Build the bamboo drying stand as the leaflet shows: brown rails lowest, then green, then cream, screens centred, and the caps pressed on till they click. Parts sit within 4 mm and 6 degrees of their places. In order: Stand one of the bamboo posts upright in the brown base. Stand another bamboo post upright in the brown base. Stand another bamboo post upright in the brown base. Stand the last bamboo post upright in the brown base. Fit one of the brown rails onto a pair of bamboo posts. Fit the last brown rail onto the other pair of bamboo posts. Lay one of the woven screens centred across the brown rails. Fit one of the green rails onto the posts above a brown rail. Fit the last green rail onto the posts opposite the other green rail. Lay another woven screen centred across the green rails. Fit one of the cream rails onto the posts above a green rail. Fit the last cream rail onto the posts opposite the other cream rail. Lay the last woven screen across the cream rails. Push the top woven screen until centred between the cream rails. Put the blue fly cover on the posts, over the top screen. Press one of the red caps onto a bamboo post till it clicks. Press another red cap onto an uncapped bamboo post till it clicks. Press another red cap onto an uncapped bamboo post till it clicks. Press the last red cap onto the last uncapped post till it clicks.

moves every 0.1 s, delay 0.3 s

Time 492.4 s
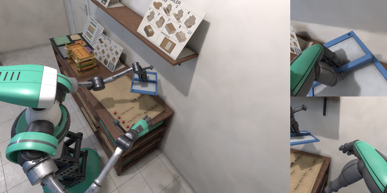C547 R519702383501577564578459547096t515488623i521606624m504606625r487607622l472604602e453710278 L531718502531595497492499400009t515469624i521445626m504445625r487444621l473445609e440717475

B495513524
Ll499500500 B491523541
B488532555
B485537565
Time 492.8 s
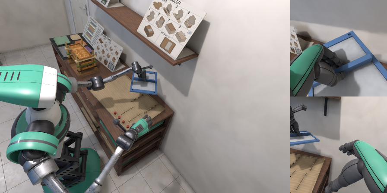C547 R519702384501577564578459548096t515488623i521606624m504606625r487607622l472604602e454710279 L530718504531595497493499400009t515469624i521445626m504445625r487444621l473445609e438717476

B483539571
B483539571
B485537566
B487531556
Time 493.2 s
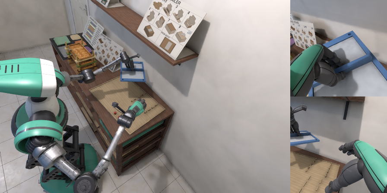C547 R508702420490577563569459560096t515488623i521606624m504606625r487607622l472604602e461710301 L498718540531595502510499401009t515469624i521445626m504445625r487444621l472445609e417717494

Lt501483495m500506497l501500500 B490524542
B495514525
B499508513
B500510516
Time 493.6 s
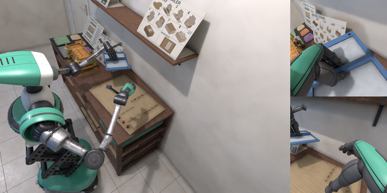C547 R490702454479577560557459572096t515488623i521606624m504606625r487607622l472604602e465710330 L459718570531595507527499404009t515469624i521445626m504445625r487444621l472445609e386717511

B500520530
L497500504 B500530547
B500539559
B500544568
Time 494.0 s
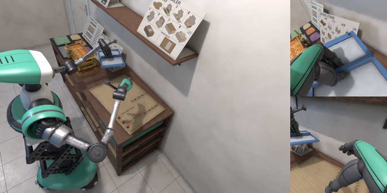C547 R486702463475576560553459574096t515488623i521606624m504606625r487607622l472604602e466710340 L448717577529595510533500405009t515469624i521445626m503445625r487444621l473444609e376717516

B500546570
B499543568
B499538560
B500531549
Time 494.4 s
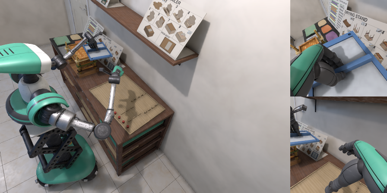C547 R463702499466577554539459583096t515488623i521606624m504606625r487607622l472604602e467710369 L407718605528595514549499413009t515469624i521445626m503445625r487444621l473444609e351717529

B501521533
B500510515
hold
hold
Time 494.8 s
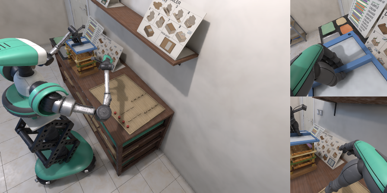C547 R439702525458577548525459588096t515488623i521606624m504606625r487607622l472604602e463710401 L367718621525595518562499421009t515469624i521445626m503445625r487444621l473444609e321717538

hold
hold
hold
hold
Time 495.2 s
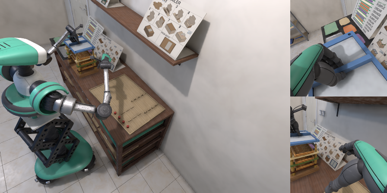C547 R438702526457577547524459588096t515488623i521606624m504606625r487607622l472604602e462710406 L364718621525595519563499422009t515469624i521445626m503445625r487444621l473444609e316717539

hold
hold
L500502503501501501500
L498507508502501502500
